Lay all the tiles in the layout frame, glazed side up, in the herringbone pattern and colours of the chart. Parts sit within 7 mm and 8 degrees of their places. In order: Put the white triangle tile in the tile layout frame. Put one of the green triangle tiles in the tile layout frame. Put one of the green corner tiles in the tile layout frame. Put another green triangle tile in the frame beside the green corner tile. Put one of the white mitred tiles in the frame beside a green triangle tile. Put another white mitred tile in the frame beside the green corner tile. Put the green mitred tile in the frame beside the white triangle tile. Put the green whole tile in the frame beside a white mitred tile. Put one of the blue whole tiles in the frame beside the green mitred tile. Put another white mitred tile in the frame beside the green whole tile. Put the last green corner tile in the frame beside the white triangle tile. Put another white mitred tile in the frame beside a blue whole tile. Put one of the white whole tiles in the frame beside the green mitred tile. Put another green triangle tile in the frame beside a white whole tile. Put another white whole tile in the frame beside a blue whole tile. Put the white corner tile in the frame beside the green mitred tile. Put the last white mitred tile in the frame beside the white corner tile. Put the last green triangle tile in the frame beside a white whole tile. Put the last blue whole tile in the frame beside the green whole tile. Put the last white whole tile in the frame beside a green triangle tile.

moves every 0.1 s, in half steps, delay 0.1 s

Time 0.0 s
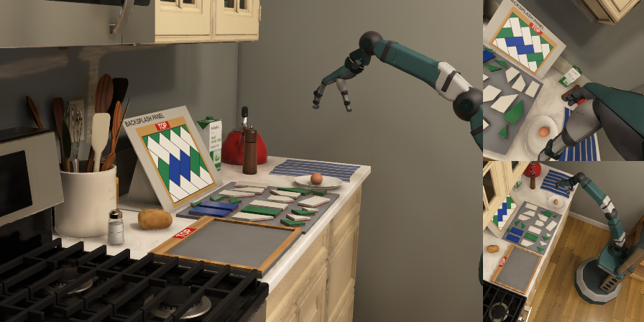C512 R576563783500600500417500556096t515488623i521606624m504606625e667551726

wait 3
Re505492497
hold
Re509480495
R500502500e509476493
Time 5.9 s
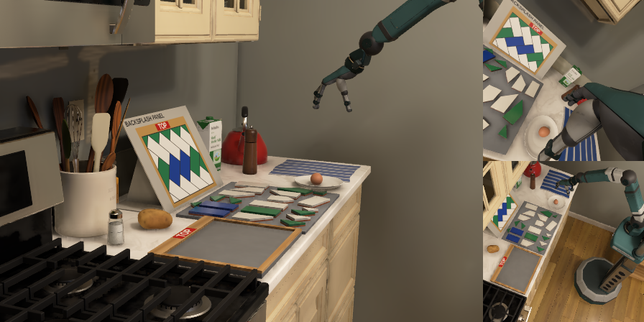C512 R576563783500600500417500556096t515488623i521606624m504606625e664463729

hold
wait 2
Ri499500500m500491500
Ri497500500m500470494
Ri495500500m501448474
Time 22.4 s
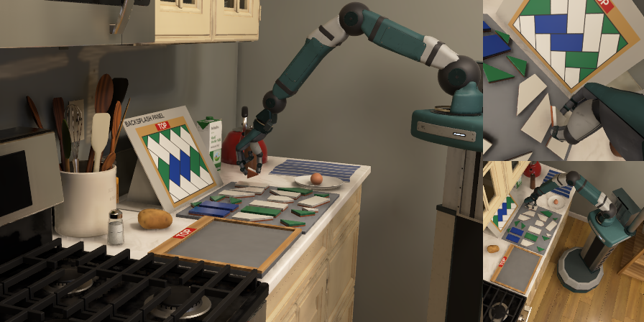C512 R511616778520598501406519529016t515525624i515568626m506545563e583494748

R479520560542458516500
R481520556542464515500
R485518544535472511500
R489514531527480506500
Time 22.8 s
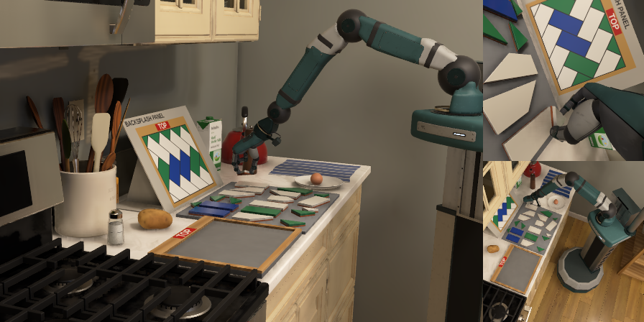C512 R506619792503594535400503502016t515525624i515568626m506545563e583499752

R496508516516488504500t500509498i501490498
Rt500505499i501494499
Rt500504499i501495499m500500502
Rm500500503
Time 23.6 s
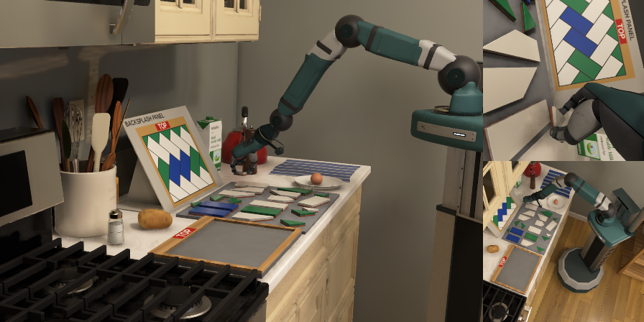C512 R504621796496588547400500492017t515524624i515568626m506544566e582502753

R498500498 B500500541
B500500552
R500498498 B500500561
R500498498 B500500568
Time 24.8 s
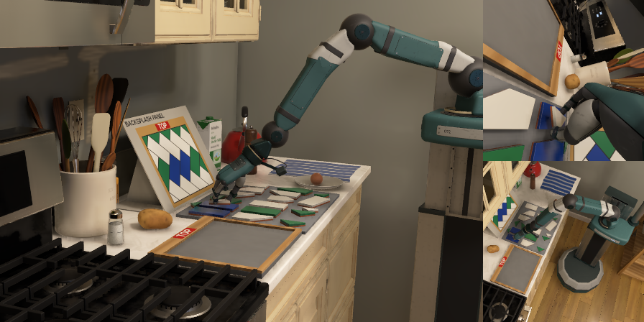C512 R491621699472588537420500440017t515524624i515568626m506544566e579502704

B500500552
R500500500 B500500542
R500500502 B500500531
B500500518
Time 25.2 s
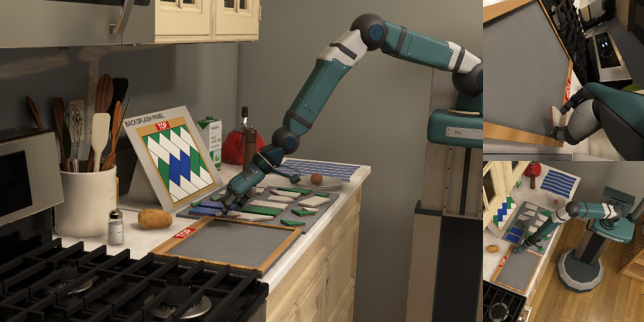C512 R497621672467588533430500428017t515524624i515568626m506544566e584502690

B502500506
R500500502 B509500500
B521500499
B534500499
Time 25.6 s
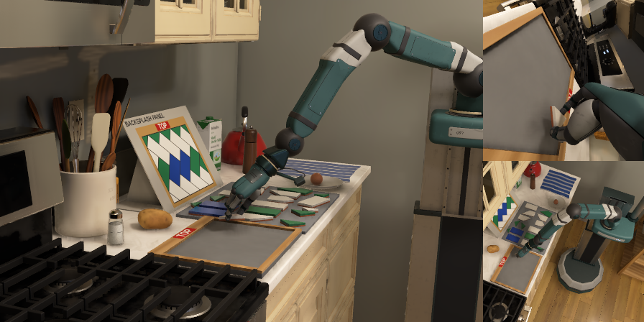C512 R498621666465588531433500426017t515524624i515568626m506544566e584502687

B546500500
B556500500
B562500500
B565500499
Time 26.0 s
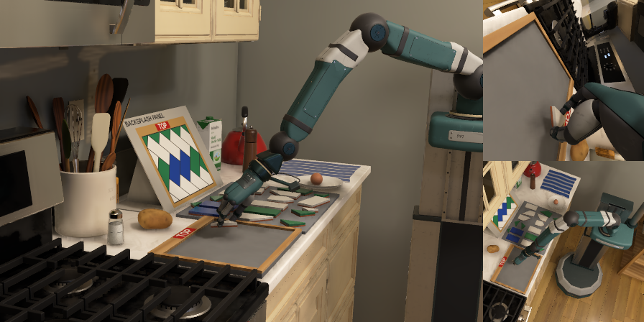C512 R493621648465588531432500426017t515524624i515568626m506544566e579502669

B564500499
B561500499
R500498502 B555500500
B545500500
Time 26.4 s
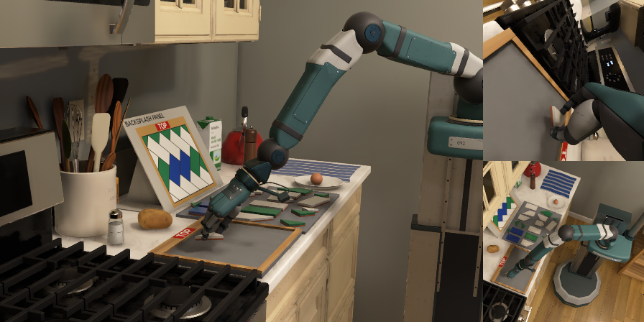C512 R485621623466588532432500426017t515524624i515568626m506544566e571502644

B533500500
B521500500
hold
hold
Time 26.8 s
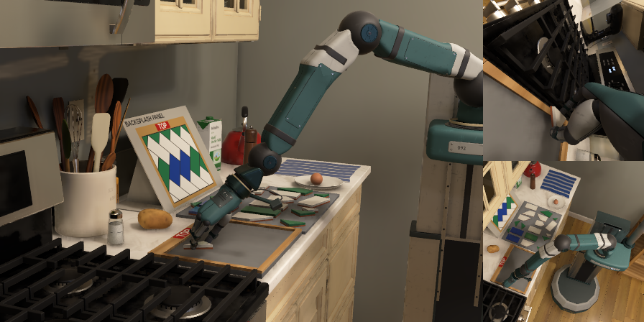C512 R480621608466588532432500426017t515524624i515568626m506544566e566502630

hold
hold
hold
hold
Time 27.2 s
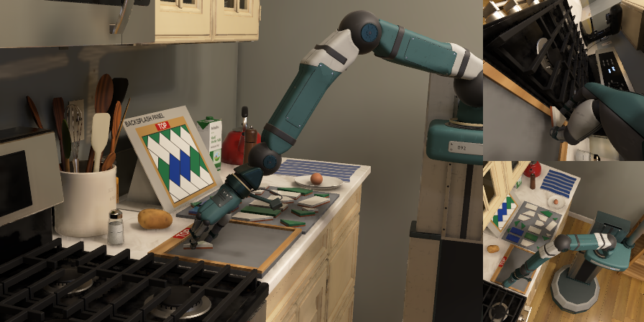C512 R480621608466588532432500426017t515524624i515568626m506544566e566502629

hold
hold
hold
hold
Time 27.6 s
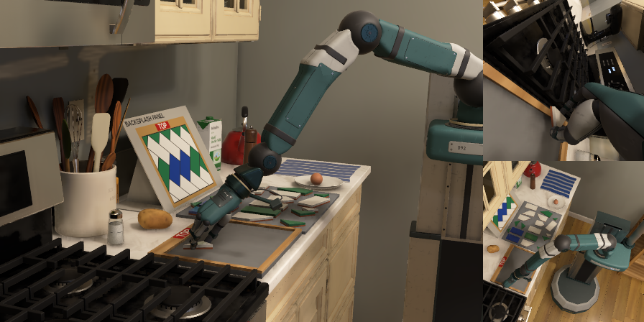C512 R480621608466588532432500426017t515524624i515568626m506544566e566502629

hold
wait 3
R495502505
R490506511502500502500
R490512511
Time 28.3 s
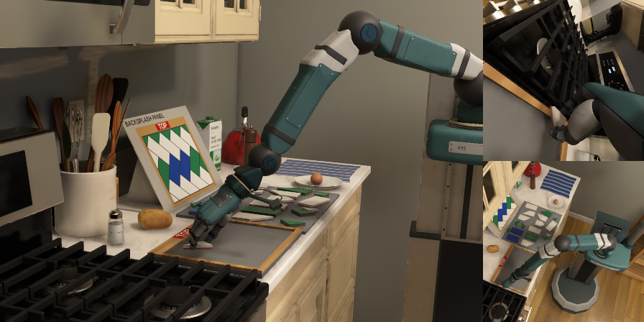C512 R480621609466588532432500426017t515524624i515568626m506544566e566503630

R493516507502500502500
R497520504
R500520500
R500514498
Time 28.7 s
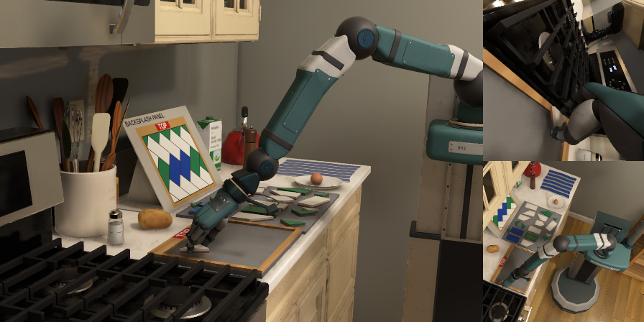C512 R478625610464588533432500426017t515524624i515568626m506544566e565506630

R500508498
hold
R502502500
hold
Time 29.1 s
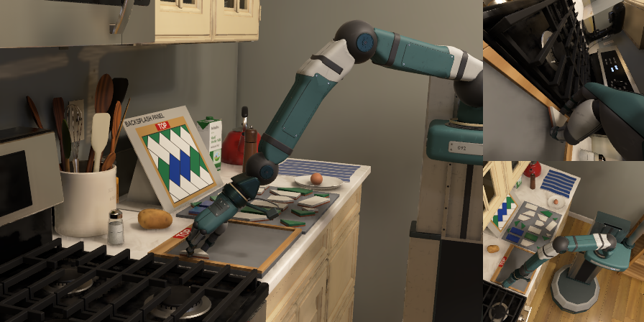C512 R478626610464588533432500426017t515524624i515568626m506544566e564508630

hold
Rt500503500i500497500
Rt500499500i500499500
Rt500498500i500502500
Rt500496500i500504500
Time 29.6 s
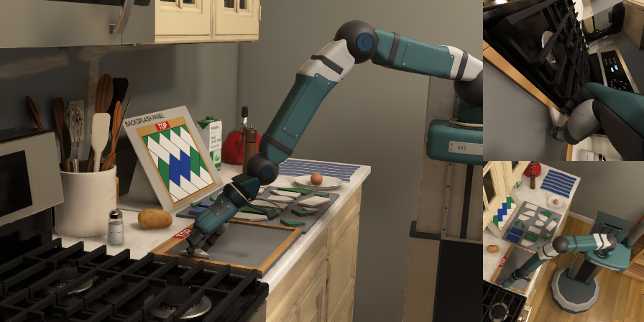C512 R478627610464588532432500426018t515524624i515569626m506544566e564508630

hold
Rt500499500
Ri500504500
Ri501504500
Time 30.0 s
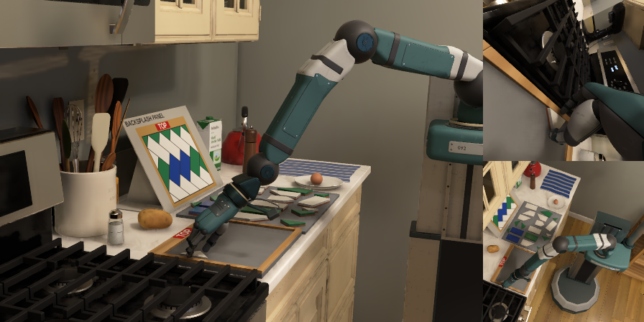C512 R478627610464588533432500426022t515521624i515571626m506544566e564508630

hold
Ri501503500
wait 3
R500492500t500498500i500504500m500499503
R500482502m500499505
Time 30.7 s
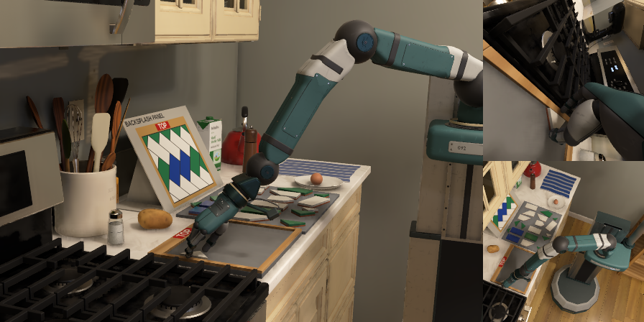C512 R478627610464588533432500426023t515521624i515574625m506544566e564508630

R499476508498502500500i500501500m500500506
R500478524496508497500i500498500
R501480563491520495500m500500503
R503484602485534494500
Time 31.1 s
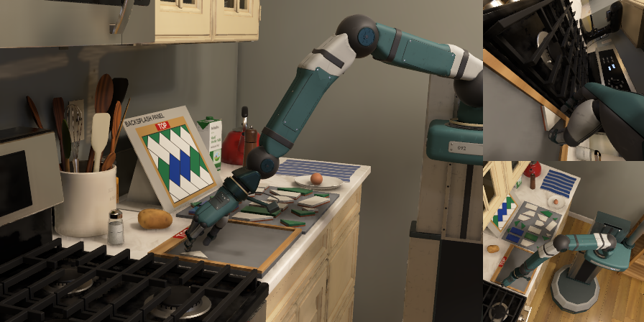C512 R478622612466588532431499428026t515519624i516576625m506544572e565504631

R503488626481542493500
R504494636481546493500
R503498640481548495500
R507500643481548495500
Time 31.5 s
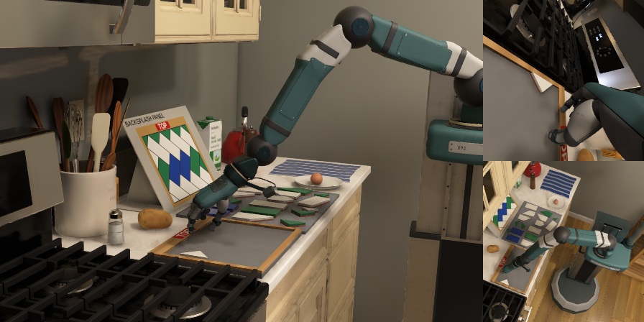C512 R480620636478593529413495451025t515519624i516575625m506543574e565499643

R506500645480548497500
R506498645480548497500
R506498645480548499500
R506498645480550499500
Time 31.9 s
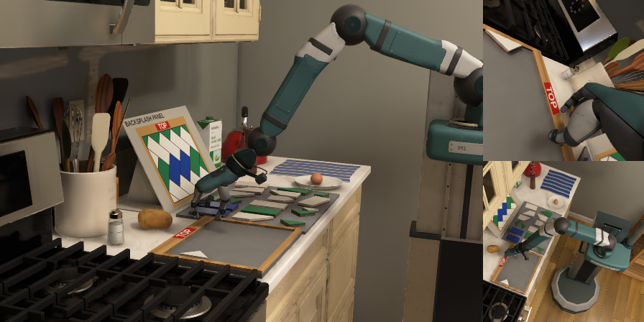C512 R482620664490598519401493484025t515519624i516575625m506543574e565498658

R508500645480548499500
R508500645480548501500
R508502645481548503500
R510504645481548503500
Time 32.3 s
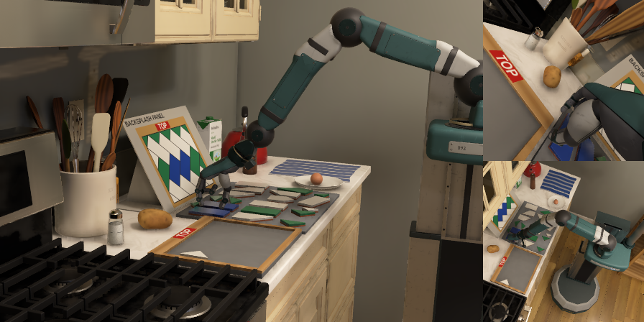C512 R483620693495600506402493521025t515519624i516575625m506543574e567500673

R511506643481546503500
R511506641481546505500
R512510635483544506500
R511510627485540506500
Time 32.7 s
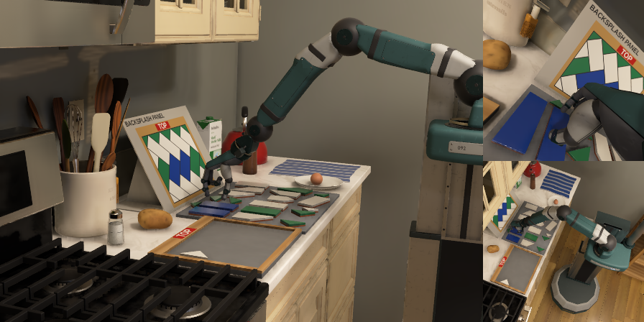C512 R485622722492599494416497554025t515519624i516575625m506543574e570507687

R511510603489532504500
R509508576493522505500
R506504541497512504500
hold
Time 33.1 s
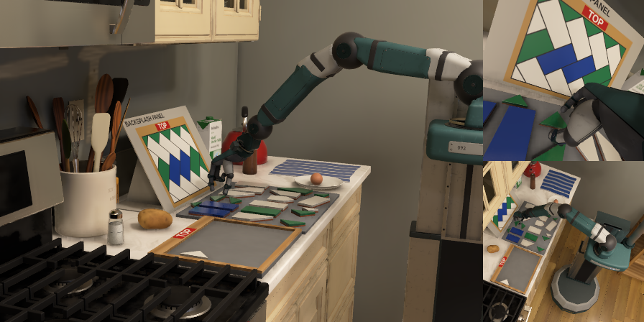C512 R487624744486598487431500572025t515519624i516575625m506543574e573515696

hold
hold
R500500502
hold
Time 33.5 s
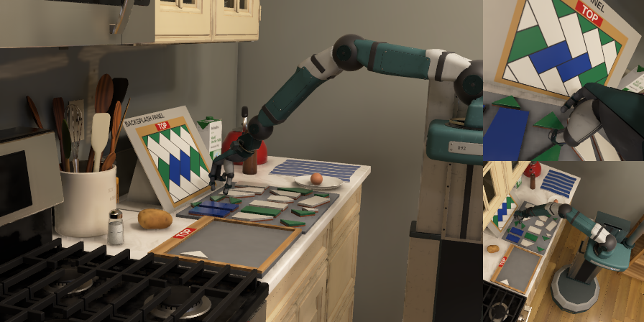C512 R487624745485598487432500574025t515519624i516575625m506543574e573516697

hold
hold
R494510499498500500500
R490520499498502500500
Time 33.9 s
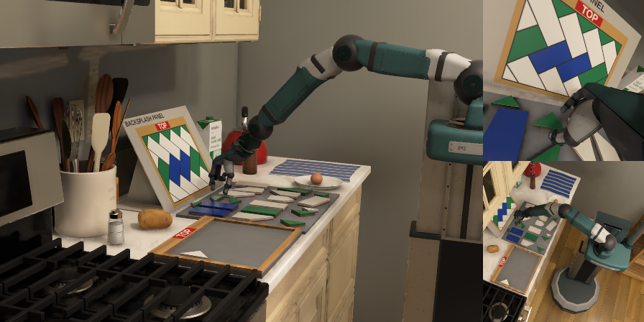C512 R487624746485598487432500574025t515519624i516575625m506543574e573516697

R490526497
R493522495500500502500
R497518495
R498510498
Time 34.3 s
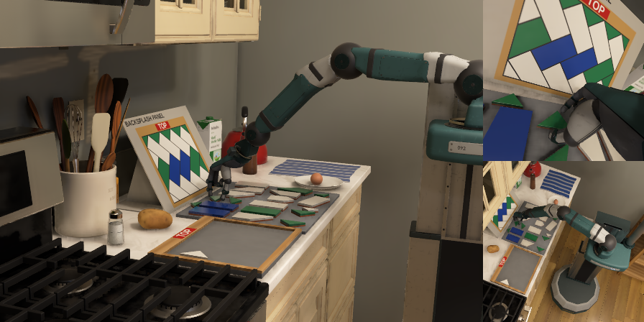C512 R485629745485598486433500574025t515519624i516575625m506543574e572522697

hold
Rt501500500
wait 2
Rt501505500i500495500
hold
Ri499495500
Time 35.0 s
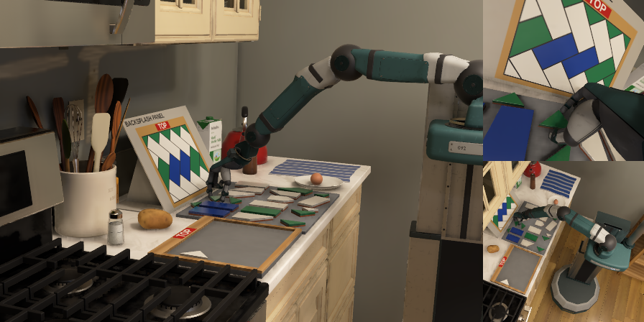C512 R485629745485598486433500574022t515521624i516572625m506543574e572523697

Rt500504500i500495500
Rt500504500i500495500
Rt500501500i500494500
Rt500503499i500496499
Rt500507498i501493498m500500498
Rt501512497i502490497m500500497
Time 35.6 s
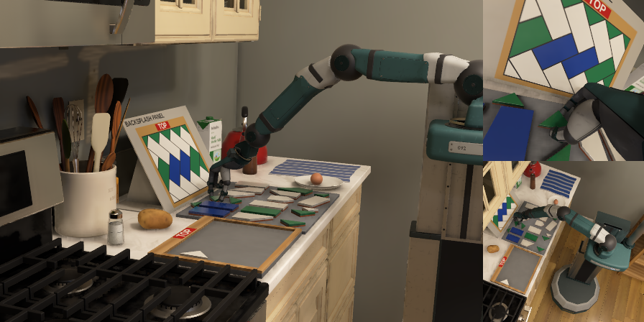C512 R485629745485598486433500574018t515523625i515568626m506543574e572523697

Rt500508499i501494499m500500497
R500496500t500504499i500497499m500500497
R500486500m500500497
R500474500m500500497
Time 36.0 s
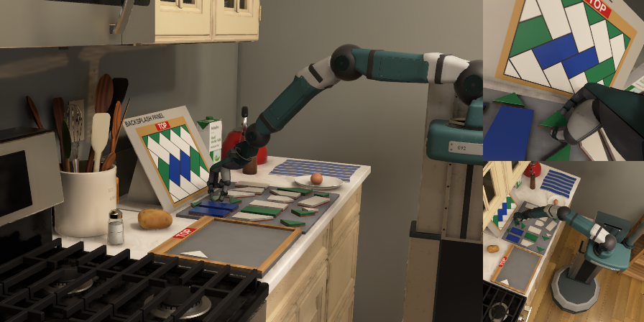C512 R485629745485598486433500574016t515524624i515567625m507544571e572523697

R500466500m500500497
R500470500
R500486500
hold
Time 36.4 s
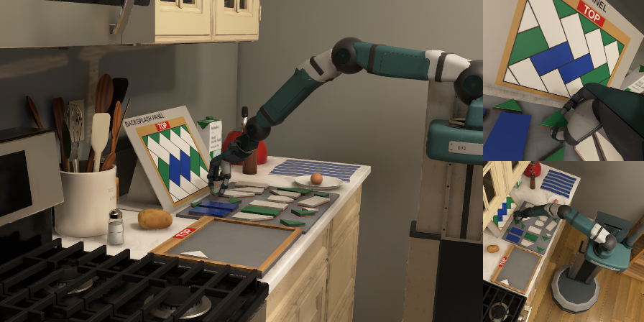C512 R485624745485598486433500574017t515524624i515568625m507544567e573518696

hold
hold
R502486484500498500500
R504474462500494498500
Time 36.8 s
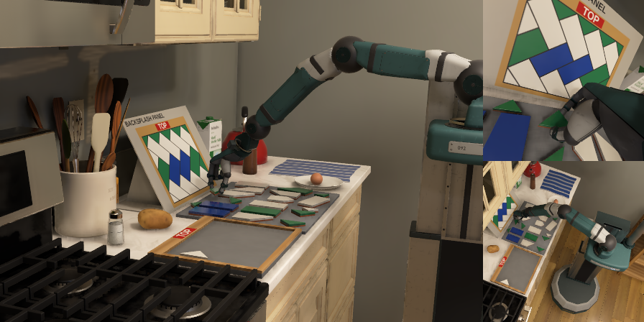C512 R485623745485598486433500574016t515524624i515568625m507544567e573517696

R507472428502488498500
R511480401502484498500
R512488382502480498500
R513496375503478496500t501505499i501495499
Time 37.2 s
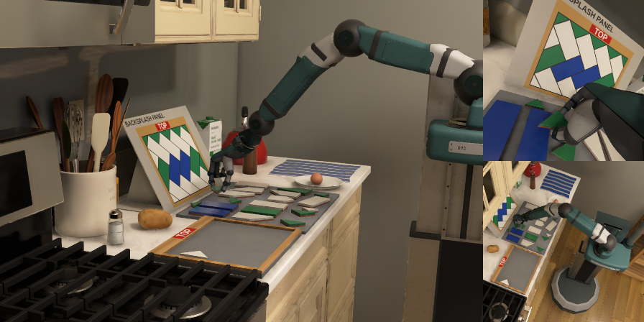C512 R486618728487598486426499567016t515524624i515568625m507544567e572507691

R512500368503476496500t501506499i501494499m500501499
R512500368502474498500t501507499i501493498m500501498
R512500368504474499500t501508499i501492498m500501498
R512500366502474498500t500509498i501491498m500500498
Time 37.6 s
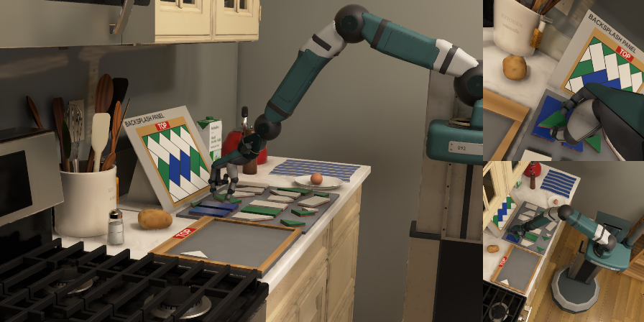C512 R489618702490599487415499553016t516525624i515567625m507545565e571497680

R512502366502474498500t500510498m500500498
R512504366502472498500i501491498
R512510370502472498500t501510498i501490498
R510512380502474500500
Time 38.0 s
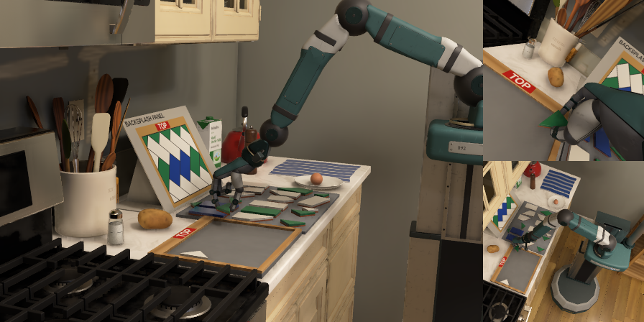C512 R492619675494599488406498535016t515525624i515567625m507545563e569493667

R509512402502480500500
R507508428500486500500t501509498i502491498
R504504460500492500500t500508499i501492498
Rt500504499i501496499
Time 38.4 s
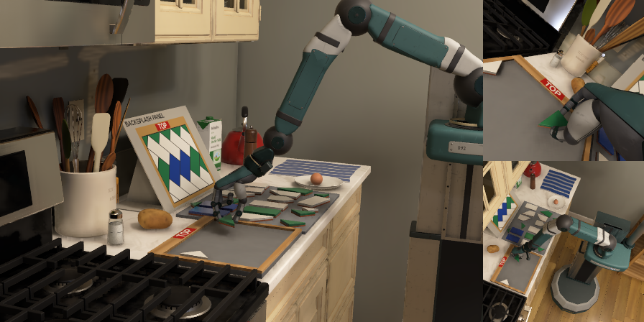C512 R494621657495599489403498523016t515525624i515567625m507545563e568493657

R501500496m500500502
Rm500500503
hold
hold
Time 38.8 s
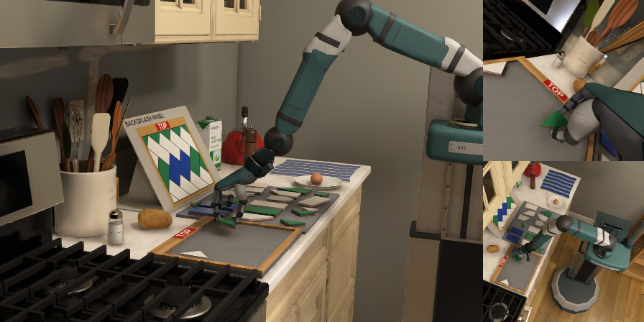C512 R494621656495599489402498522017t515524624i515567625m507545565e568493656

B498500500
B492500499
B483500499
B473500498
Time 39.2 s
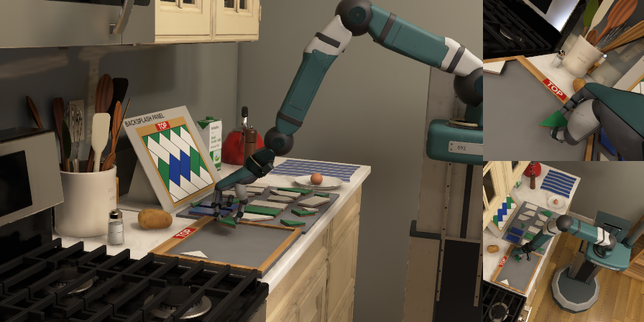C512 R495621658495599489403498522017t515525624i515567625m507545566e568493658

B464500498
B455500497
B449500496
B443500496
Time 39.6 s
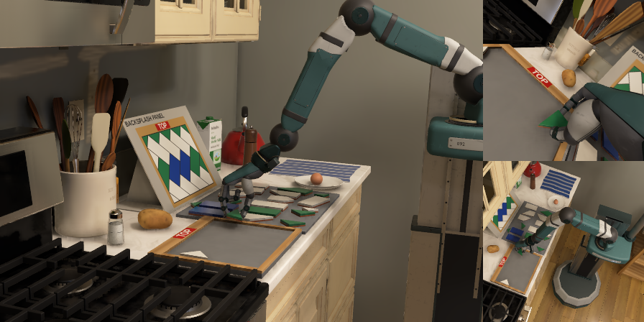C512 R499621675495599489403498523017t515525624i515567625m507545566e572493672

B437500495
B432500495
B430500495
B429500495
